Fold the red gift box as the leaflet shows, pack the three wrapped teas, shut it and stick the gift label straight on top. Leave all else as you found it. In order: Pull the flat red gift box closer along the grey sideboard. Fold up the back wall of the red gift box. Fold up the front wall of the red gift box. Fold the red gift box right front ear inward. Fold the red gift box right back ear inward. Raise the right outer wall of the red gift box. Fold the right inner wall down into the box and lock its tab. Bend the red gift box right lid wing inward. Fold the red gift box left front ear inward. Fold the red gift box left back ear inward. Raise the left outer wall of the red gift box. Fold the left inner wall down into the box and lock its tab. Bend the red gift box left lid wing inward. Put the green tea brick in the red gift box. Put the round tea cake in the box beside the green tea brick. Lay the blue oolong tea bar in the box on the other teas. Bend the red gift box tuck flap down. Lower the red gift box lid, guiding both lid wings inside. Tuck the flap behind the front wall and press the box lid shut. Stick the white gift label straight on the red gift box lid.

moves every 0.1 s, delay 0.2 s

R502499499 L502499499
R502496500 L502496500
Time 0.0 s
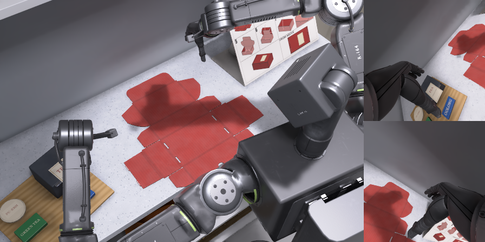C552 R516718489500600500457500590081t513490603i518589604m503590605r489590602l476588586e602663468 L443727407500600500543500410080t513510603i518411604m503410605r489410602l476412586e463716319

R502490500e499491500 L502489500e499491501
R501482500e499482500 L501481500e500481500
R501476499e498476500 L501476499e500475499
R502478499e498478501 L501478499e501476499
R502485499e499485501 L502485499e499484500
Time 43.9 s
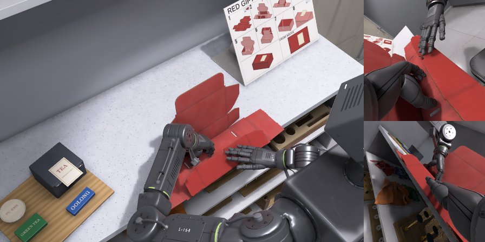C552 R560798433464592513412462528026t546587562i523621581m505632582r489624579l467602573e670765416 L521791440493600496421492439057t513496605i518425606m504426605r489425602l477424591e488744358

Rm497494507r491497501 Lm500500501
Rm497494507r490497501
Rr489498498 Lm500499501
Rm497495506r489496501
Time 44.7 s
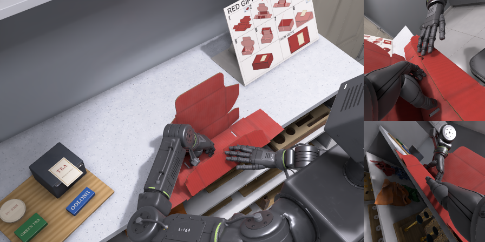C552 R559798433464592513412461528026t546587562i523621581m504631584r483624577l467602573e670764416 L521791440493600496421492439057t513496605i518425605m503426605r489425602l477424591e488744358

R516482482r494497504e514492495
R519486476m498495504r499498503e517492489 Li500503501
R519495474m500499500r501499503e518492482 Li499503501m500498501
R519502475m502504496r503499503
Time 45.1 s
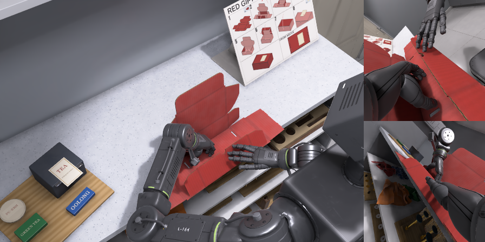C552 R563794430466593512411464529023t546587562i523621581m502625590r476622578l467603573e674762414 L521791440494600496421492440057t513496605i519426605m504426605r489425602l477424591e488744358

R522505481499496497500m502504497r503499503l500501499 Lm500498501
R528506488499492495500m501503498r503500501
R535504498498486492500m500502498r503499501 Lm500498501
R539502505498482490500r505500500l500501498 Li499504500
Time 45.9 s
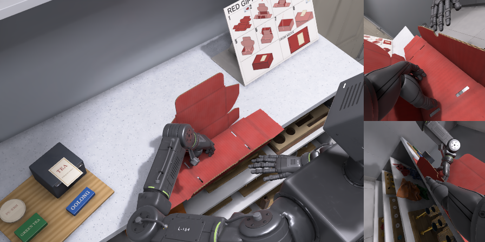C552 R582794424476597504404476510025t546587562i523621581m503629585r484621582l467603572e688740430 L521791440494600496421492440057t513496605i518426605m503427605r489425602l477424591e488744358

R532502546500479488500 Li498503501m500497502
R528502551501480490500l499501498 Lm500496502
R518500540501486494500
hold
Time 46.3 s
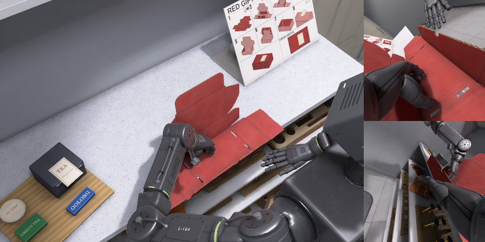C552 R594795435489599499402489486025t546587562i523621581m503629586r485622582l467604571e688721445 L521791440494600496421492440056t513496605i518426605m503427605r489425602l477424591e488744358

Rl500501499 Li498503500
Rl500501499
Lm501495501
R499500500l500501498
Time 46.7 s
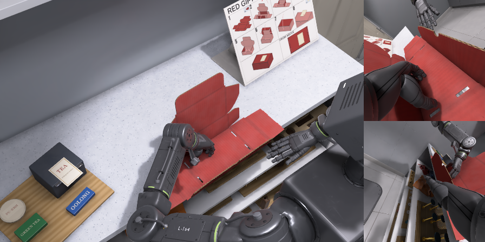C552 R598795443492600499403492477025t546587562i523621581m503629586r485622582l466603572e687718446 L521791440494600496421492440056t513496605i518426606m503427605r489425602l477424591e488744358

Li499502500
Lm500495501
Rl500501499 L500499499t500506500i499495500m500488500r500495500l500496498
Rl500501499 L503481501498498502500t500507500i499493500m500486500r500494500l500495498
L507466497498492502500i499492500m500485500l500496499e491486503
Rl500501498 L512455488498483502500i501496500m500495500l500499500e486482494
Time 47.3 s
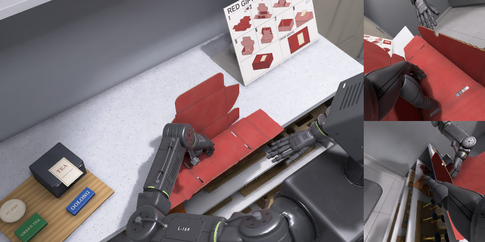C552 R597795443492600499403492477025t546587562i523621581m503629586r485622582l467603572e687718446 L521790440493600495421491439066t513500605i516423606m503419606r489421602l477421590e487744358

R501499498500500500500 L514456477498474502500m500504500l500499500e481478485
L515461470498468501500m500506500e481478482
Rl500501499 L514468470500466500500m500505500e483478483
Rl500501499 L514477474502466499500e487484484
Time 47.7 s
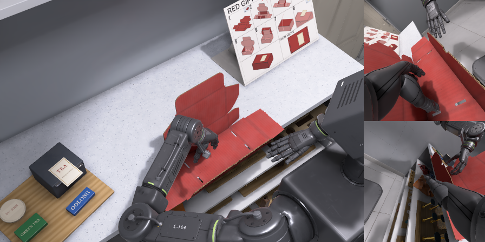C552 R598795443492600499403492477025t546587562i523621581m503629586r485622582l467603572e687717446 L525776435492599491438488423072t513503605i517419606m503417605r489419602l477419589e482737355

L513486478505466499500e490488486
R500500499l499501498 L512493482507467498500e495497487
L511498484509467498500e499502489
L510501487510467498500e501504494
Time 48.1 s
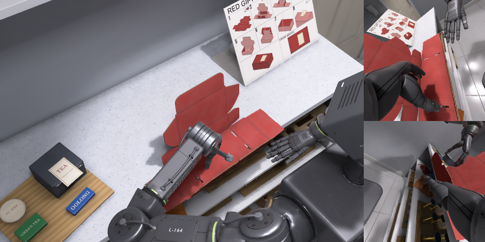C552 R597795443493600498403492477025t546587562i523621581m503629586r485622582l467604571e687718446 L529771427495600493471492405071t513503605i517419606m503419606r489419602l477419589e478733350

Rl500501499 L510504489510467498500e502503502
Rl500501499 L511507492508467498500e501495515
L511513495501469497500e498473536
Rl500501498 L510522499490473496500e499460550
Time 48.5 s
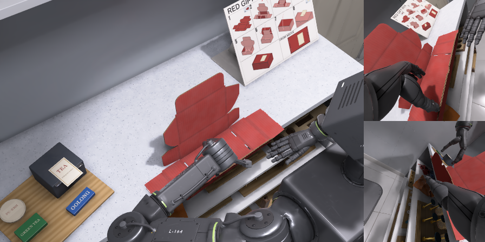C552 R597795443493600498403492477025t546587562i523621581m503629586r485622582l466603572e687718446 L533772424498600502507502400071t513503605i517419606m503419606r489419602l477419589e479734349

L506531503481479494500e503458553
L501539506475485492500e508467546
Rl500501499 L499540506477490493500e509478535
Rl500501499 L498536504485495495500e509487525
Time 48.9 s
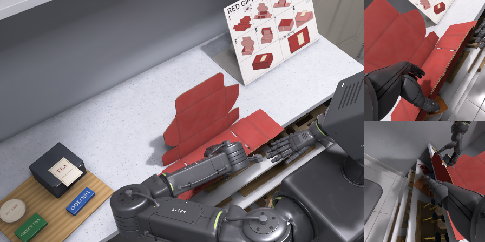C552 R597795443493600498403492477025t546587562i523621581m503629586r485622582l467603572e687718446 L536781424505599487533486406071t513503605i517419606m503419606r489419602l477419589e479722365

L499527501e506493515
Rl500501498 L499515500
hold
Lt500499500
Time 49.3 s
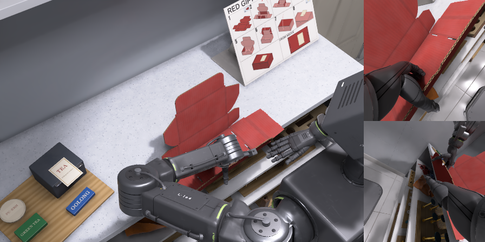C552 R598795443492600499403492477025t546587562i523621581m503629586r485622582l467604571e687718446 L535789425510597476536474411071t513503604i517419606m503420605r489419602l477419589e481718371

Rl499501499 Lt499498500
Li501499499
Lt500492500
Rl500501498 Lt502480500
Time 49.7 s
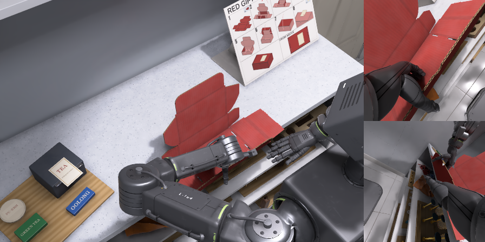C552 R598795443492600499403492477025t546587562i523621581m503629586r485622582l466604571e687718446 L535789426509597477536475410070t513503604i517420606m503421605r489419602l477419589e481718371

Lt503474500i500499500
hold
Rl500501499 Lt502487500
Rl500501499 Lt501491499
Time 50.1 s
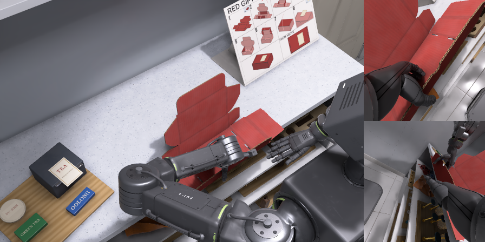C552 R598795443492600499403492477025t546587562i523621581m503629586r485622582l467603572e687718446 L535789426509597477536475410048t515481605i518420605m503421605r489419602l477419589e481718371

Lt502489498
Rl500501499 Lt502487497
hold
hold
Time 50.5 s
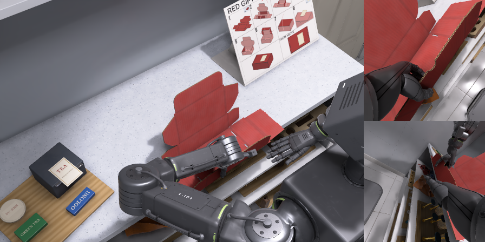C552 R598795443493600499403492477025t546587562i523621581m503629586r485622582l467604571e687718446 L535789426509597477536475410037t516471603i517421605m503421605r489419602l477419589e481718371

hold
hold
hold
Re502506495
Re504511491
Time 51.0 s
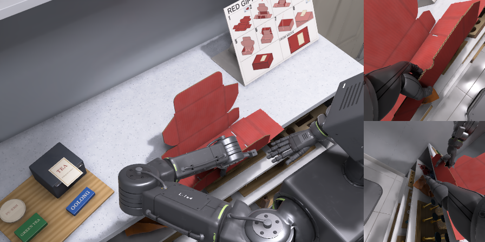C552 R598795443493600499403492477025t546587562i523621581m503629586r485622582l466604570e687718446 L535789426509597477536475410036t517469603i517420605m503421605r489419602l477419589e481718371

Re506516486
Re506518484
Re507523479
R499500500e507529474
